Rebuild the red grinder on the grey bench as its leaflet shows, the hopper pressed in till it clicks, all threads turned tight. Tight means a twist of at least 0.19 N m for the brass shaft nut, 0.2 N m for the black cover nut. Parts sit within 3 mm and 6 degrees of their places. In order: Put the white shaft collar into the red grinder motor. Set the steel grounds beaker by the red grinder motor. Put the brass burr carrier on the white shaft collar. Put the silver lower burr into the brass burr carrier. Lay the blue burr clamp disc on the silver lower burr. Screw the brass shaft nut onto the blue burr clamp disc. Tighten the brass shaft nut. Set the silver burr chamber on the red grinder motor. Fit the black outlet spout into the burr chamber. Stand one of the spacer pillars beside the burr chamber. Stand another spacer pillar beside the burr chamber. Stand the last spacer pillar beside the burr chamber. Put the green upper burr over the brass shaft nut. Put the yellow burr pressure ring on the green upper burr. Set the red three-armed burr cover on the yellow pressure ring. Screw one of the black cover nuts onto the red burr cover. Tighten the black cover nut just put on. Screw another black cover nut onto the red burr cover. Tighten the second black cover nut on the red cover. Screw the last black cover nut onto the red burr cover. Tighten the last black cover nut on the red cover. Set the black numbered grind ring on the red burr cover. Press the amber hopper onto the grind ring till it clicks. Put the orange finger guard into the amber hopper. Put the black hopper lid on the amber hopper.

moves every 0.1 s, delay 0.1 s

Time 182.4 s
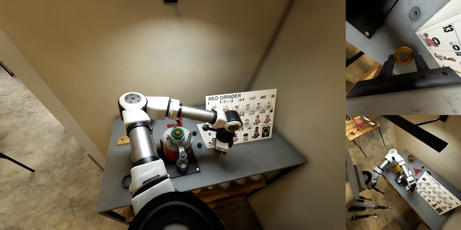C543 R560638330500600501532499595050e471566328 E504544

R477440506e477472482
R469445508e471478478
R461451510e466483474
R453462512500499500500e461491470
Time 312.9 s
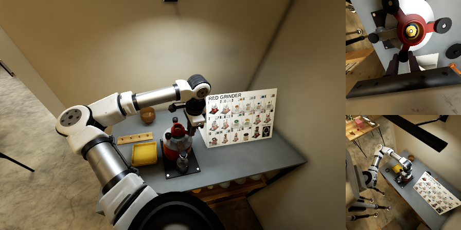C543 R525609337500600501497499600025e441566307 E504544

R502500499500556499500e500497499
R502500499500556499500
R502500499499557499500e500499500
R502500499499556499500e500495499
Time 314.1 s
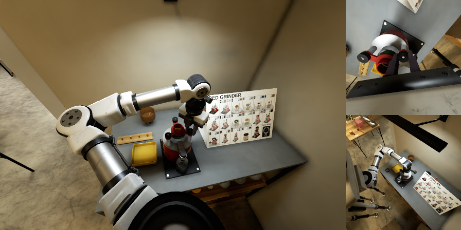C543 R525609337500600501567501426025e441566307 E504544

hold
hold
hold
R500500500500500500500
hold
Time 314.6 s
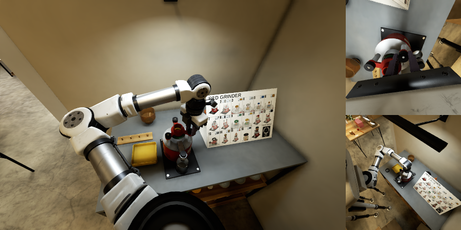C543 R525609337500600501558501419025e442567308 E504544

hold
hold
R501500499500499500512
hold
R501500499499497500500
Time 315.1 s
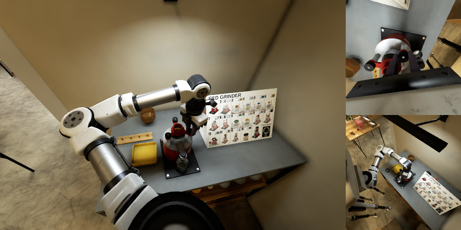C543 R525609337500600501558501419025e442567308 E504544

R501500499499494500500
R500500500500485500500
R499500501501475500500
R499500500500461500500
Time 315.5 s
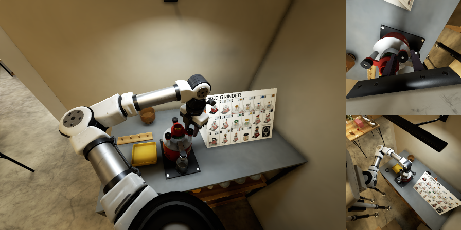C543 R526609337500600500574500433037e441565307 E504544

R500500500500450500500
R500500500500445500500
R500500500500444500500
R500500500500444500500
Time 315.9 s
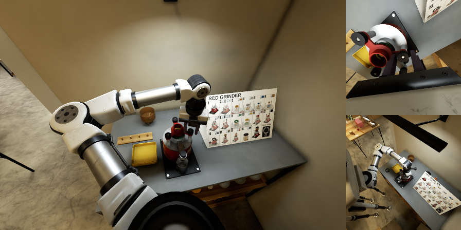C543 R526610337500600500600500493037e441561306 E504544

R500500500500444500500
R500499500500444500500
R500499500500444500500
R500500500500444500500
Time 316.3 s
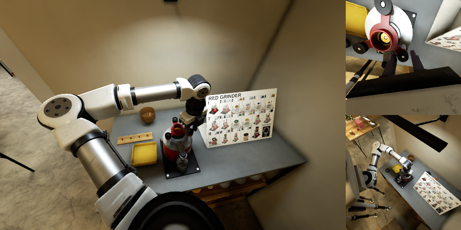C543 R526609337500600500566500575037e442551303 E504544

R500500500500444500500e501494498
R500500500500444500500e499501500
R500500500500444500500e499506502
R500500500500444500500
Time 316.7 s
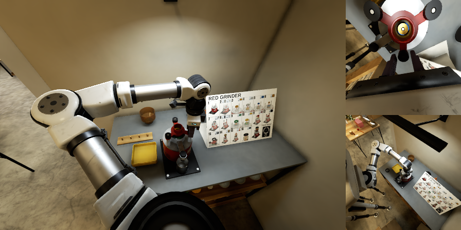C543 R526610337500600500490500599037e442549302 E504544

R500500500500445500500e500502500
R499499500500444500500e500500499
R500500500500444500500e500502501
R500500500500444500500e500499500
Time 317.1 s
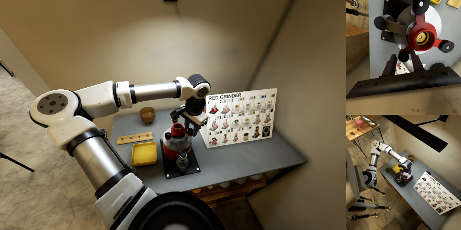C543 R526609337500600500420500560037e442549302 E504544

R500500500500444500500e501497499
R500500500500444501500e500500500
R500500500500444501500e501500501
R500500500500444500500e499504501
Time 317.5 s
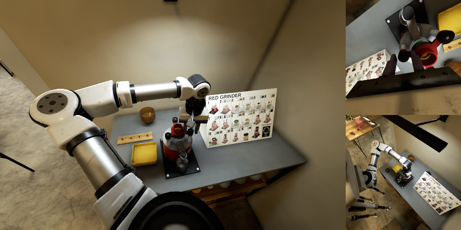C543 R526609337500600500401500483037e442548302 E504544

R500499500500444500500e500497499
R500500500500444500500e500502501
R500500500500444500500e501499500
R500500500500444500500
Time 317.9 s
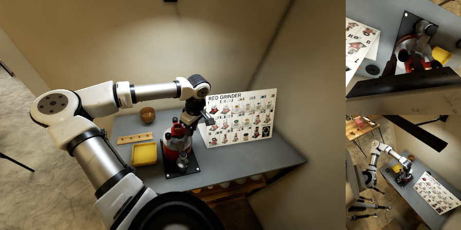C543 R526609337501600501445501416037e442549302 E504544

R500500500500448500500
R500500500500467500500
R500500500500487500500
hold
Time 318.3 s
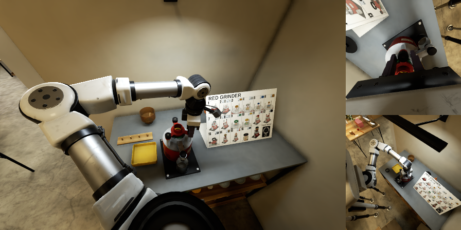C543 R526609337500600501492501400037e443543300 E504544

hold
R500499500500501500485
R500500500500502500500
R500500500500503500500
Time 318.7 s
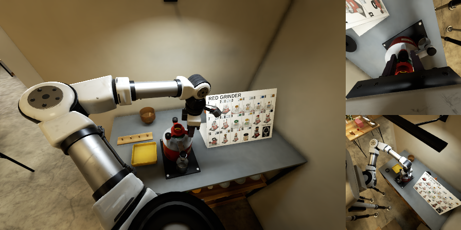C543 R526609337501600501491501400037e443543300 E504544

R500500500500506500500
R500500500500514500500
R500500500500525500500e498513505
R500500500500539500500
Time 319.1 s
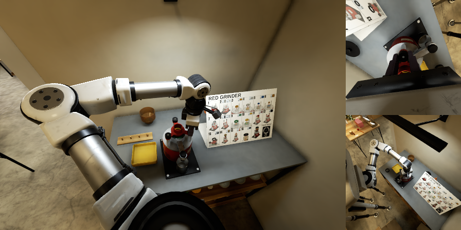C543 R526609337500600501471501404025e442546301 E504544

R500500500500550500496
R500500500500555500500
R500500500500556500500
R501500500500556500500e499523508
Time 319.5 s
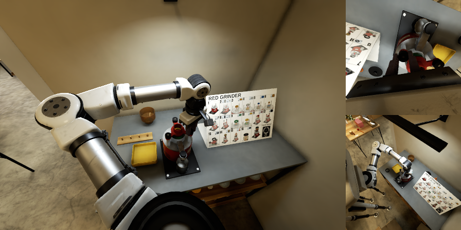C543 R525609337500600501413501451025e441554303 E504544

R501500500500556500500
R501500500500556499500
R501500500500556499500
R501500500500556500500
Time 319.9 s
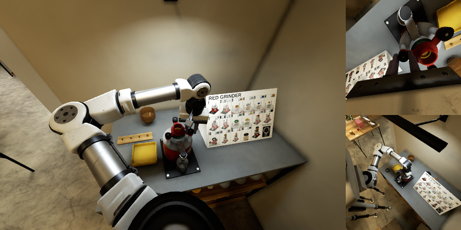C543 R525609337500600501405500530025e441562306 E504544

R501500500500556500500
R501500500500556499500e500501500
R501501500499556499500
R502501500500555500500e501503502
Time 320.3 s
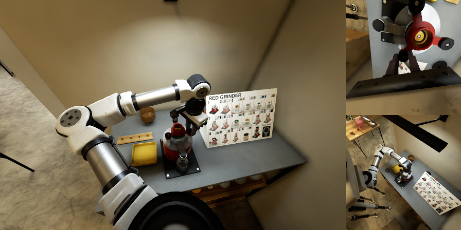C543 R525609337500600501457499590025e441565307 E504544

R502501500500556499500e501498500
R502501500499556499500
R502501500500556499500e501503501
R501501500500556499500e500495498
